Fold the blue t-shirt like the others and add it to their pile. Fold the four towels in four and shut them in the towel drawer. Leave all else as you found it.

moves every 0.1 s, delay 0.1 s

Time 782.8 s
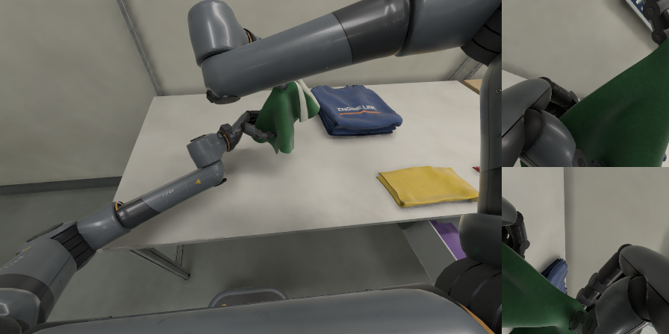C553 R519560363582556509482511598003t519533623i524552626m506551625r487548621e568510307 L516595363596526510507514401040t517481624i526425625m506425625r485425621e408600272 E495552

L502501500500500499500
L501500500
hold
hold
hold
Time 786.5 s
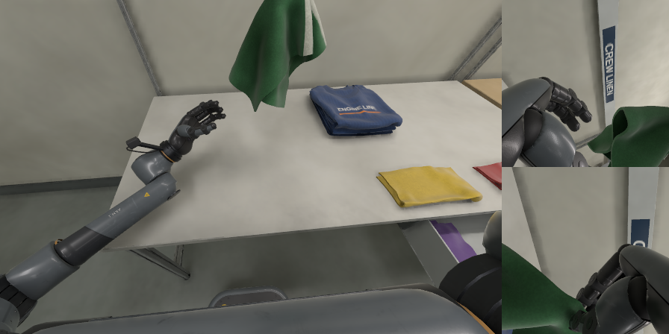C553 R513515360569570517476500597002t519533623i524553626m506552625r487548621e569494295 L476575349591458494496506400057t517490624i527417625m506416625r484416621e392598249 E495552

L500500500
hold
hold
hold
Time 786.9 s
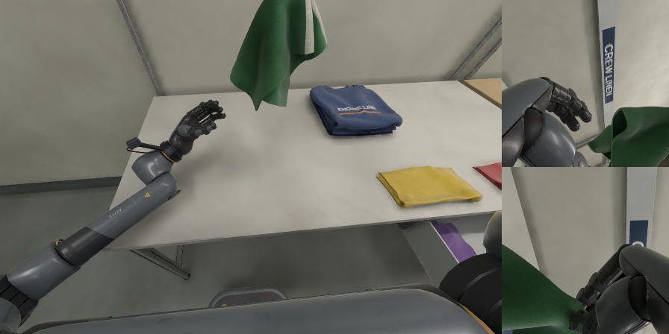C553 R513515360569570517476500597002t519533623i524553626m506552625r487548621e569494294 L476575349590457494497506400057t517490624i527417625m506416625r484416621e392598248 E495552

hold
hold
hold
hold
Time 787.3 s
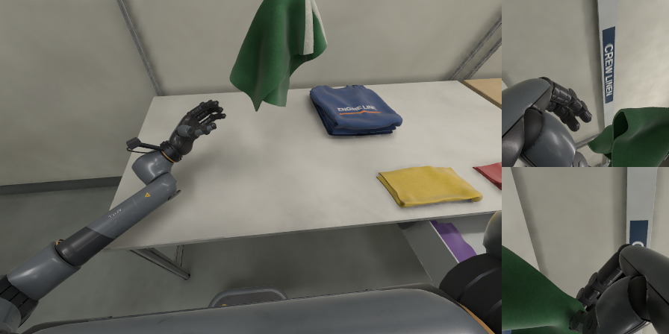C553 R513515360569570517476500597002t519533623i524553626m506552625r487548621e569494294 L476575349590457494497506400057t517490624i527417625m506416625r484416621e392598248 E495552

hold
hold
hold
hold
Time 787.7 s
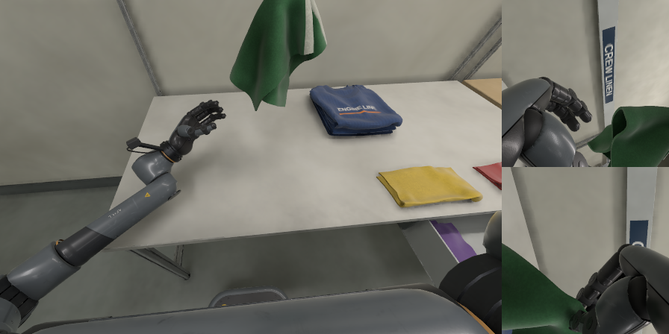C553 R513515360569570517476500597002t519533623i524553626m506552625r487548621e569494294 L476575349590457494497506400057t517490624i527417625m506416625r484416621e392598248 E495552

hold
hold
hold
hold
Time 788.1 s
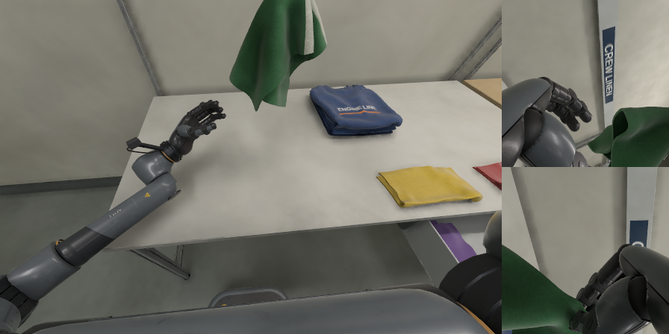C553 R513515360569570517476500597002t519533623i524553626m506552625r487548621e569494294 L476575349590457494497506400057t517490624i527417625m506416625r484416621e392598248 E495552

hold
hold
hold
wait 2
R500499499 L502500500499501499500t500494500i500505500m500505500r500505500
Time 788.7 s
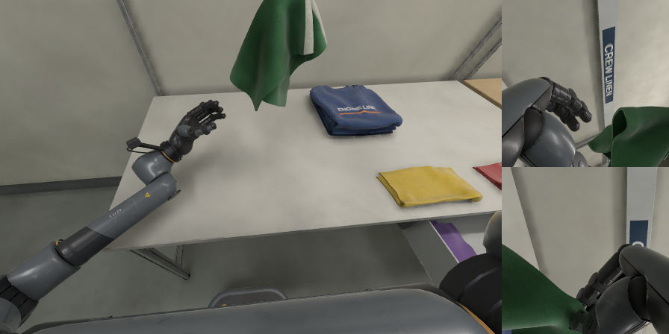C553 R513515360569570517476500597002t519533623i524553626m506552625r487548621e569494294 L476575349590457494497506400057t517490624i527417625m506416625r484416621e392598248 E495552

R500498499500499501500 L504499500498503498500t500489500i499510500m500510500r501510500
R500497499500497501500 L505498500497504497500t500488500i499512500m500512500r501512500
R501497499500496500500 L506498500497505497500t501490499i500505500m500502500r500505500
R501496499500496500500 L508498500497506496500t500501500i500501500m500502500
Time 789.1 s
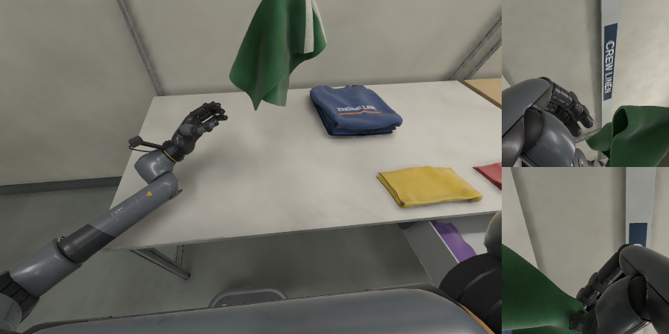C553 R513514360568571520473500596002t519533623i524553626m506552625r487548621e570494294 L478574349588454491491502400035t517478624i526427625m506427625r485427621e392597251 E495552

R501495499500496500500 L509497501496507495500t500499500i500502500m500503500r500502500
R501495498500496500500 L510498501495507495500t501488497i499509498m500506498
R500495498500496500500 L509498501496507495500t500499500i500502500m500502500r500502500
R500495498499495500500m500487493 L509498500496507495500t500493499i500504500m500503500r500501500
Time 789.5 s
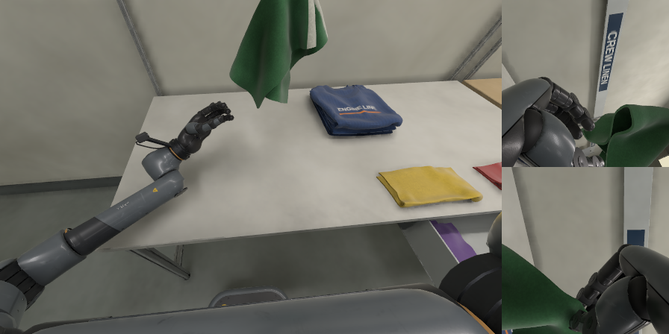C553 R513512359567571524467500594002t519533623i524553626m506552625r487548621e573494293 L482573349583446485480497402024t517472622i525433624m506430624r485429621e393596256 E495552

R500496498500495500500 L509497500496507495500t499505501i500497501m500499501
R501496499500496500500 L510497500496507495500
R501495499500496500500 L510497500496507495500
R501495498500496500500 L509498501495507495500
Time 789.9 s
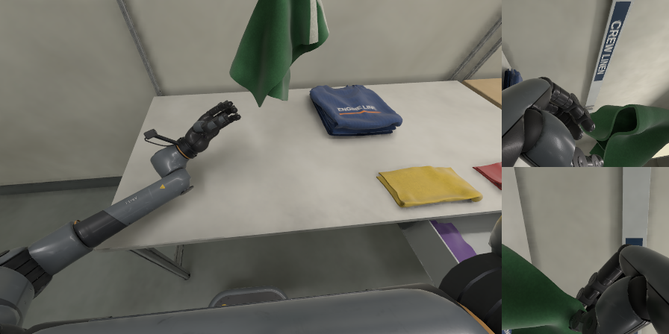C553 R514510359565571528460500592002t519533623i524553626m506552625r487548621e575494292 L486572349576439479469493405030t516476623i526430625m506429625r485429621e394595260 E495552

R500495498500495500500 L509498501495507495500
R500495498500495500500 L510497500496507495500
R501496498500496500500 L510498500496507495500
R501496499500496500500 L509497501496507495500
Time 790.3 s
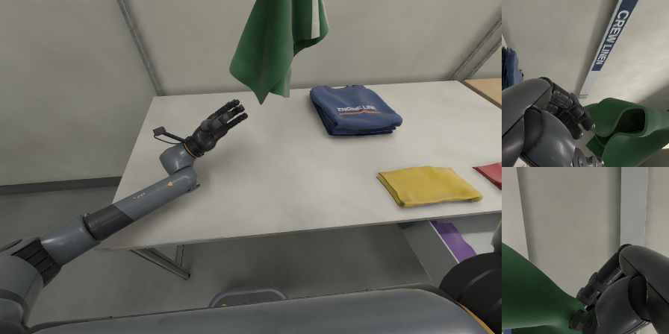C553 R514508359563571532454500589002t519534623i524553626m506552625r487548621e577494291 L490570349568431476458490410031t516477623i526430625m506429625r485429621e397595265 E495552

R501495499500495500500 L509497500496508495500
R500495498500495500500 L510497500496508495500
R500496498500496500500 L510498500495507495500
R501496498500496500500 L509498500496506495500
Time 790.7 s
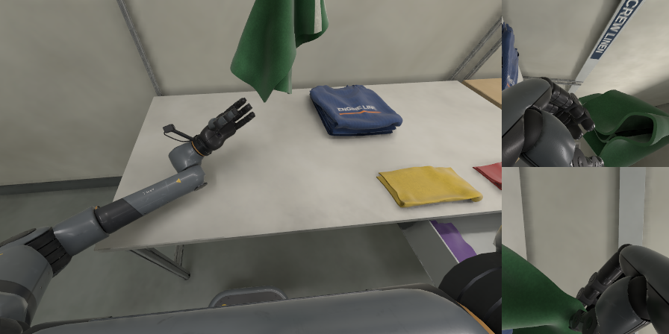C553 R514507358560571536448500586002t519534623i524554626m506552625r487548621e579495291 L493569349560424473447488416031t516477623i526430625m506429625r485429621e400595269 E495552

R501496499500496500500 L508498500497505496500
R500496499 L506498500497504497500
R500498499500498500500 L504499500498503498500
L502499500499502499500
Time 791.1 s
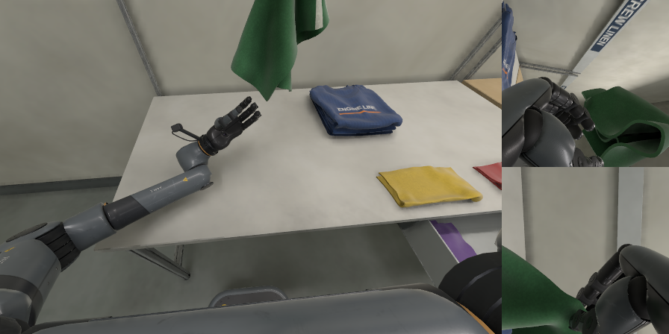C553 R514505358559571539445500583002t519534623i524554626m506552625r487548621e581495290 L496568349554420472441488420031t516477623i526430625m506429625r485429621e402595272 E495552

hold
R500499500
hold
hold
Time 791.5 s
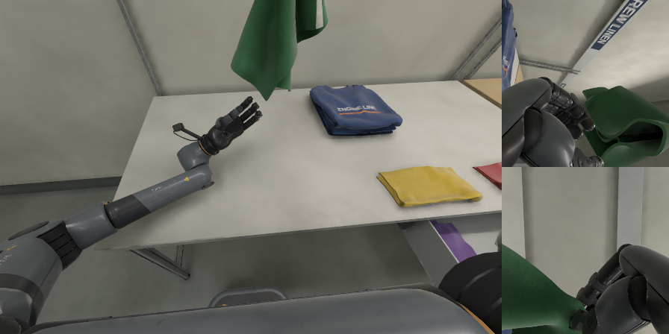C553 R514505358559571539444500583002t519534623i524554626m506552625r487548621e581495290 L496568349554420472440488421031t516477623i526430625m506429625r485429621e402595272 E495552

hold
hold
hold
hold
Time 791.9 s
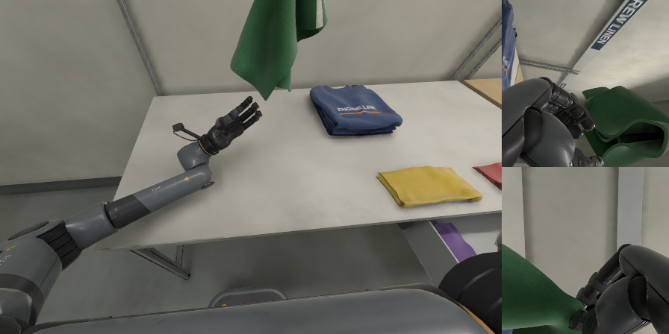C553 R514505358559571539444500583002t519534623i524554626m506552625r487548621e581495290 L496568349554420472441488421031t516477623i526430625m506429625r485429621e402595272 E495552

hold
hold
hold
hold
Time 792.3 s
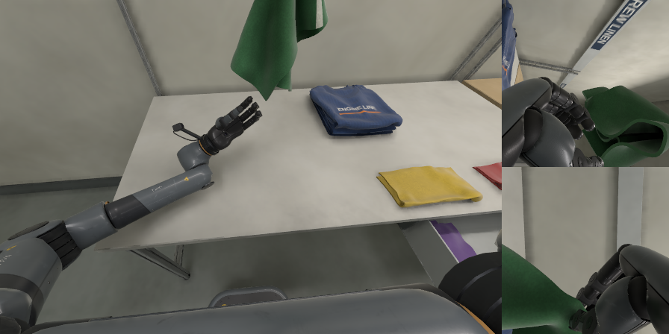C553 R514505358559571539444500583002t519534623i524554626m506552625r487548621e581495290 L496568349554420472441488421031t516477623i526430625m506429625r485429621e402595272 E495552

hold
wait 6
L501498499
L503495498e499497502
L505492498e498494504
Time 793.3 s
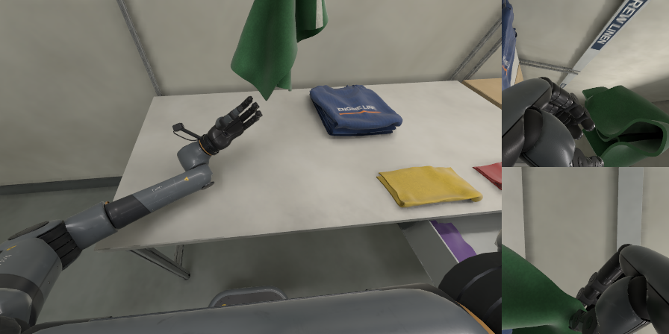C553 R514505358559571539444500583002t519534623i524554626m506552625r487548621e581495290 L497567349553420472440488421031t516477623i526430625m506429625r485429621e402594272 E495552

L506490497e498494504
L507489496e499497502
L508488496e500500501
L508487496e501501501
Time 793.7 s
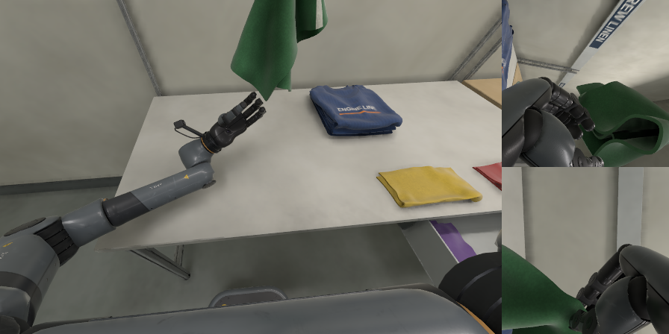C553 R514505358559571539444500583002t519534623i524554626m506552625r487548621e581495290 L499563347554420472440488421031t516477623i526430625m506429625r485429621e401593274 E495552

L508487496e502501501
L508487496e502500501
L508488496
L507488496
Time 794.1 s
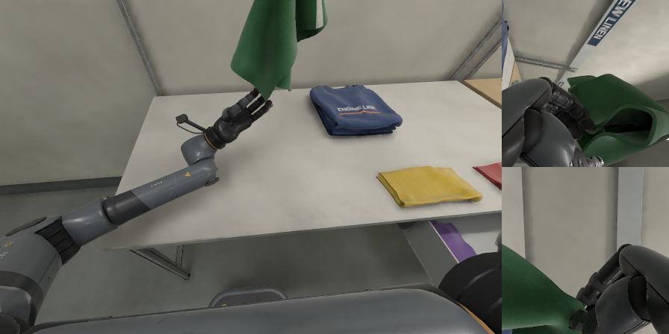C553 R514505358559571539444500583002t519534623i524554626m506552625r487548621e581495290 L503558346553420472440488421031t516477623i526430625m506429625r485429621e402593274 E495552

L506489497
L505491498
L504494498
hold
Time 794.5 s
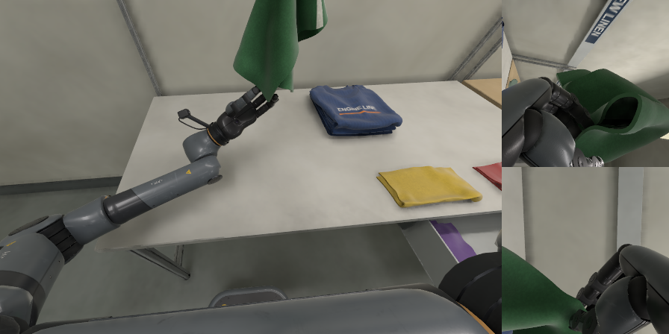C553 R514505358559571539444500583002t519534623i524554626m506552625r487548621e581495290 L505553345554420472440488421031t516477623i526430625m506429625r485429621e403593275 E495552

hold
hold
Li500501500m500501500
Lt500496501i500505500m500505500r500505500
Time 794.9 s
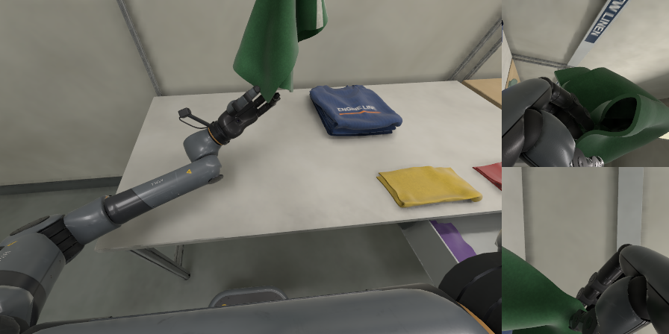C553 R514505358559571539444500583002t519534623i524554626m506552625r487548621e581495290 L506553345554420472440488421031t516477623i526430625m506429625r485429621e403593274 E495552

hold
Lt500495500i500505500m500505500r500505500
Lt500495500i499505500m500505500r500505500
Lt500494500i500505500m500505500r500505500
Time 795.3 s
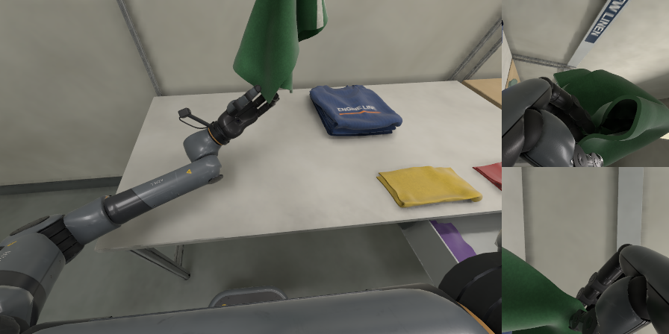C553 R514505358559571539444500583002t519534623i524554626m506552625r487548621e581495290 L506553345554420472440488421021t516472624i525435625m506435625r486434621e403593274 E495552

Li499506500m500505500r500505500
Lt500495500i499506500m500506500r500505500
Lt500494500i499506500m500506500r500505500
Lt500494500i499506500m500506500r500505500
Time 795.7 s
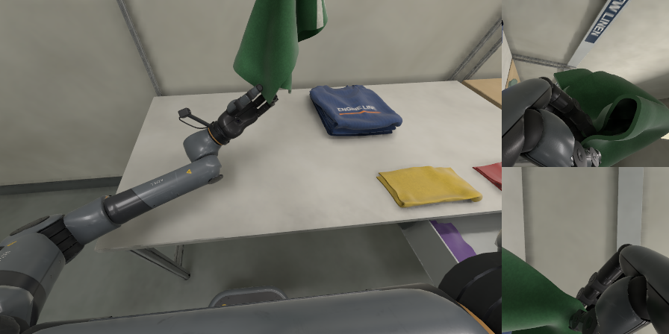C553 R514505358559571539444500583002t519534623i524554626m506552625r487548621e581495290 L506553345554420472440488421008t516466624i524442625m506442625r486441621e403593274 E495552

Lt500494500i499506500m500506500r500505500
Lt500494499i499507499m500506499r500505500
Lt500493499i499507498m500506499r500505500
Li500504499m500502499r501506500
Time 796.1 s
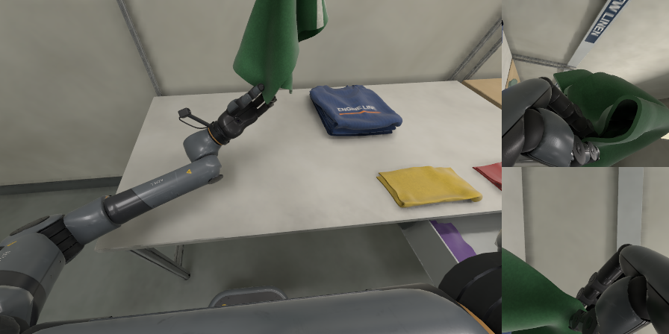C553 R514505358559571539444500583002t519534623i524554626m506552625r487548621e581495290 L506553345554420472440488421000t516463625i524447626m506447625r487447621e403593274 E495552

Lt503479492i499512495m500506496
Lt506464483i498521491m500511494
Lt508456474i498527486m500515492
Lr500501500
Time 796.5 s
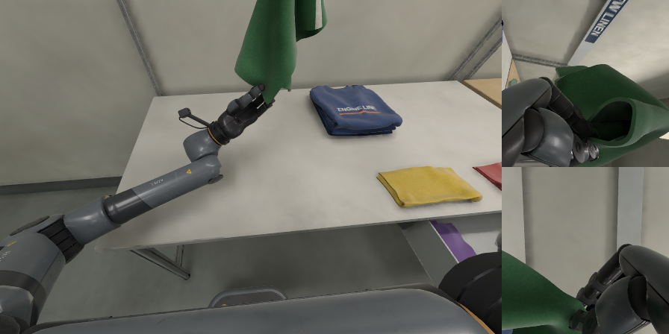C553 R514505358559571539444500583002t519534623i524554626m506552625r487548621e581495290 L506553345554420472440488421000t515460624i524450625m506447625r487452621e403593274 E495552

hold
hold
hold
hold
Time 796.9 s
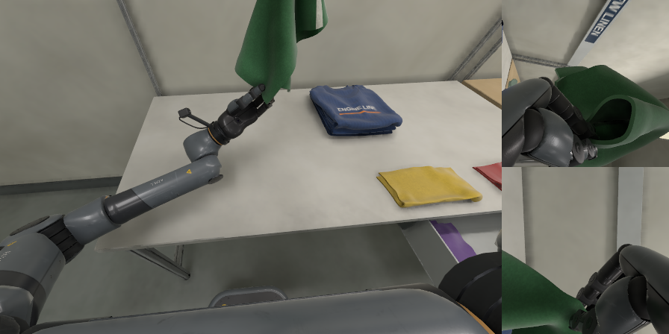C553 R514505358559571539444500583002t519534623i524554626m506552625r487548621e581495290 L506553345554420472440488421000t515459624i524450625m506448625r487453621e403593274 E495552

hold
hold
hold
hold
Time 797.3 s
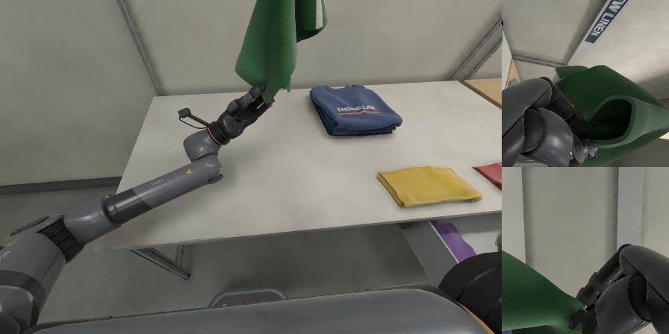C553 R514505358559571539444500583002t519534623i524554626m506552625r487548621e581495290 L506553345554420472440488421000t515459624i524450625m506448625r487453621e403593274 E495552

hold
hold
hold
hold
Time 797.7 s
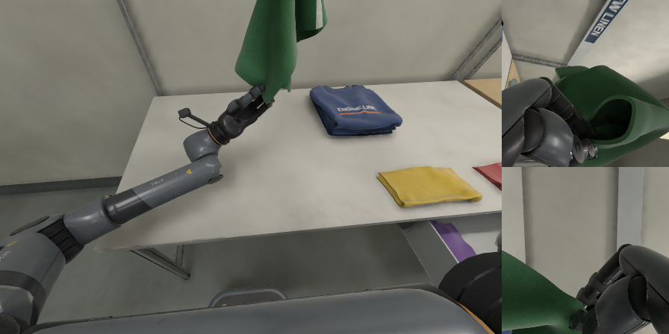C553 R514505358559571539444500583002t519534623i524554626m506552625r487548621e581495290 L506553345554420472440488421000t515459624i524450625m506448625r487453621e403593274 E495552

hold
hold
hold
hold
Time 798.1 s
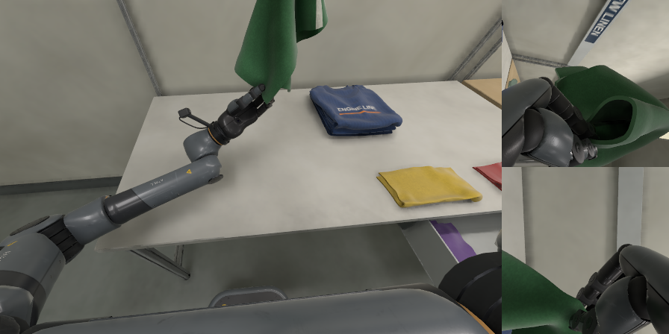C553 R514505358559571539444500583002t519534623i524554626m506552625r487548621e581495290 L506553345554420472440488421000t515459624i524450625m506448625r487453621e403593274 E495552

hold
hold
L498499500501499501500
R500501500499501501500 L496498500502497503500
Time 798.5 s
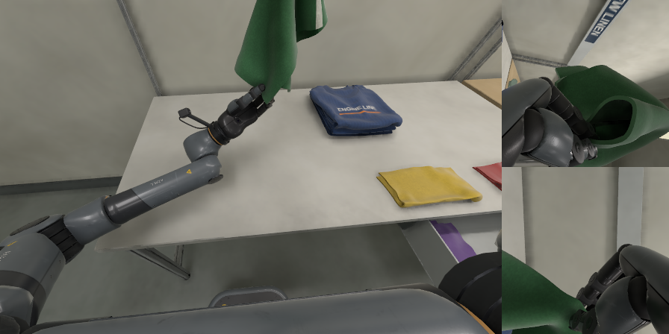C553 R514505358559571539444500583002t519534623i524554626m506552625r487548621e581495290 L505553345554421472441488420000t515459624i524450625m506448625r487453621e403593274 E495552

R500502500 L493496499502495505500
R499503500499501501500 L490495499502493506500
R499504500499502501500 L488495500503492508500
R500504500499502501500 L488494500504492509500
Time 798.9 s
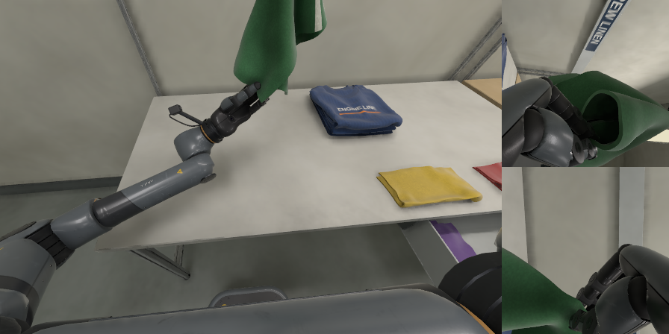C553 R514507358558572537446500584002t519534623i524554626m506552625r487548621e581495291 L502551345564427475450486414000t515459624i524450625m506448625r487453621e398592270 E495552

R500504500499501501500 L488493500504492508500
R500505501500502501500 L488493500504492508500
R500505501500502501500 L489493499505492509500
R500505500499502501500 L488492499504492509500
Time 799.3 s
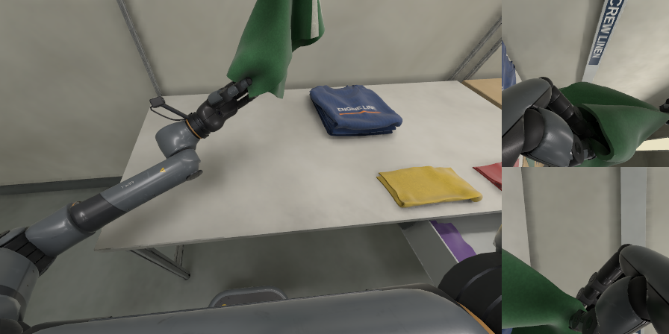C553 R514509358558574535449500586002t519534623i524553626m506552625r487548621e580496291 L497549345576438480463485408000t515459624i524450625m506448625r487453621e393590266 E495552

R500505500499501502500 L488491500504491508500
R500505500499501502500 L489492500504491508500t508459476
R500505501499502501500e499499499 L489492500504492508500
R500505501499502501500e498498499 L489491500504492508500
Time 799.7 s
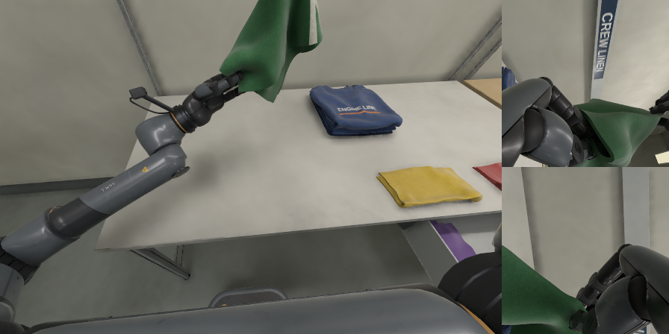C553 R514511359557575532451500587002t519534623i524553626m506552625r487548621e580496291 L492546345585450487478487403000t515459624i524450625m506448625r487453621e390589261 E495552

R500505501499502501500 L489491500504491509500
R500506500499502501500 L490491500504491509500
R500506500499502502500 L490491500504493509500
R500506501499502502500 L490491500503494510500
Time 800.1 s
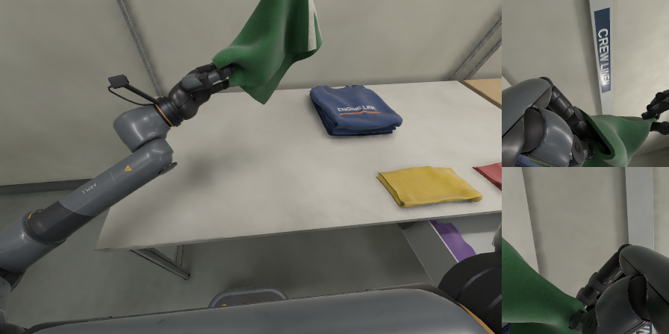C553 R514514359557577529454500589002t519534623i524553626m506552625r487548621e580496292 L487542346593463496492491401000t515459624i524450625m506448625r487453621e387587258 E495552

R500506501499502502500 L490490500501494511500
R500506501499502503500i498470485 L489489501500494511500
R501506500499502503500 L490488501500495512500
R501506500499501503500 L490488501500495512500
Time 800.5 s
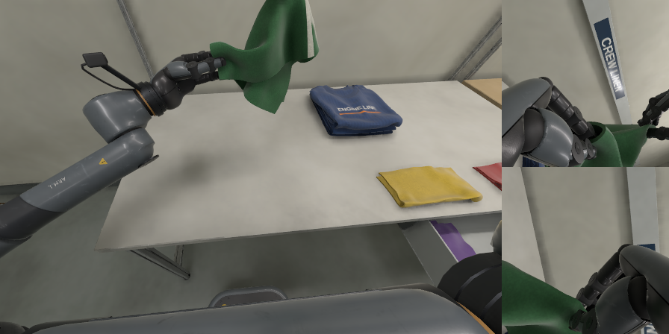C553 R514517359555580526456500590002t519533623i524553626m506551625r487548621e581497292 L483539346598479504502491400000t514459624i524450625m506448625r487453621e380574256 E495552

R500507501499502503500t504542478 L490488500501495512500
R500507501498502502500 L490488501501495512500
R500508501498502502500 L490488501500495512500
R500508500499502503500 L491487501500494512500
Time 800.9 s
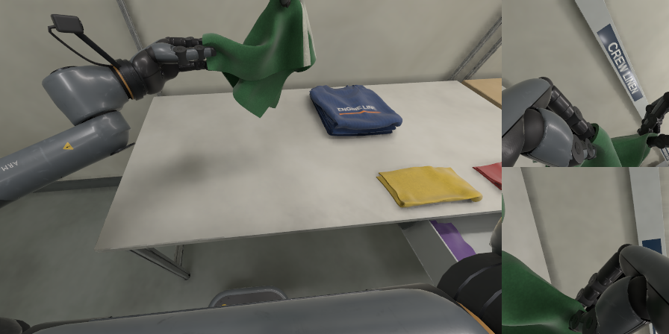C553 R514520359552582523459500591002t519533623i524553626m506551625r487548621e581498293 L479534347599497511510493401000t514459624i524450625m506448625r487453621e375556253 E495552

R501507500499502503500 L491487501501494512500
R501507501499502503500 L491486501501495512500
R500508501499502503500 L491486501500495512500
R500509501499502502500 L491486501500494511500
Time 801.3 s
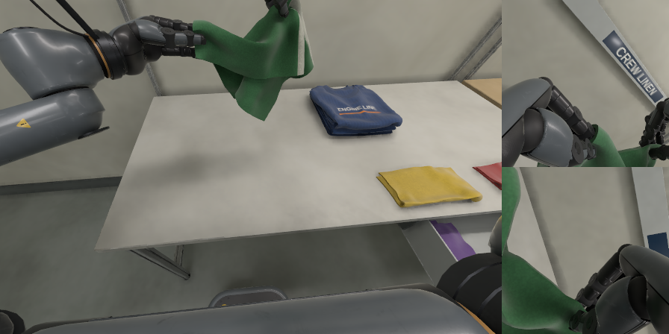C553 R514524360549585520462500592002t519533623i524553626m506551625r487548621e582500294 L475529348597515519519496402000t514459624i524450625m506448625r487453621e374538248 E495552

R500508501499502502500 L491487501500495510500
R500507500499501502500 L493488501500496510500
R500505500499501502500 L495490501500496508500
R501504500 L497493500500497506500
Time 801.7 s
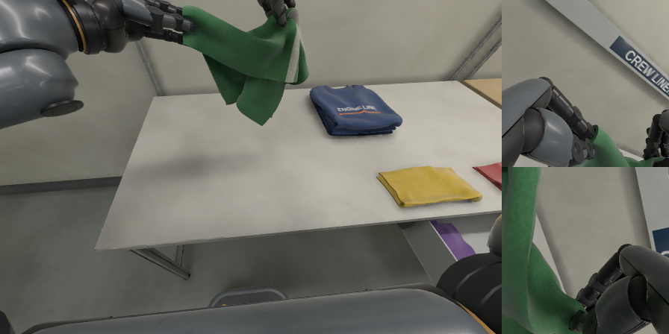C553 R513527360547586518464500593002t518533623i524553626m506551625r487548621e583501294 L472525348593528525526499403000t514459623i524450625m506448625r487453621e375530245 E495552

hold
hold
hold
hold
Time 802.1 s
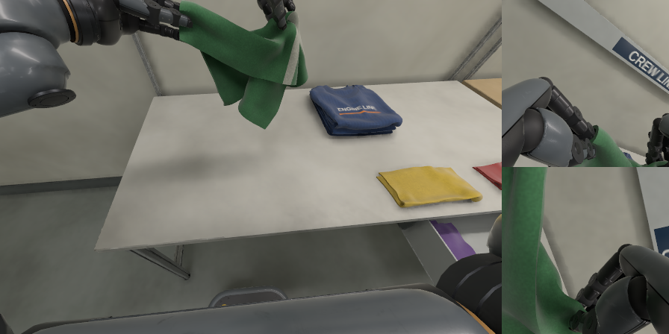C553 R514528360547587518464500593002t518533623i524553626m506551625r487548621e583501294 L472524348592531526527500404000t514459623i524450625m506448625r487453621e376529245 E495552

hold
hold
hold
hold
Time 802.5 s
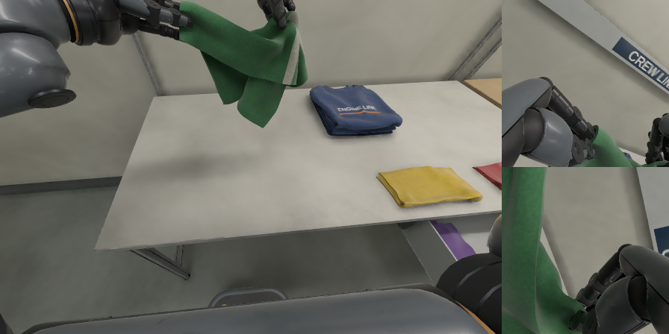C553 R514528360547587518464500593002t518533623i524553626m506551625r487548621e583501294 L472524348592531526527500404000t514459623i524450625m506448625r487453621e376529245 E495552

hold
hold
hold
hold
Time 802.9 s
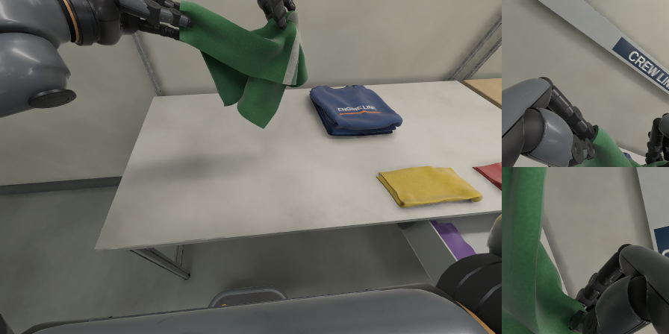C553 R514528360547587518464500593002t518533623i524553626m506551625r487548621e583501294 L472524348592531526527500404000t514459623i524450625m506448625r487453621e376529245 E495552

hold
hold
hold
hold
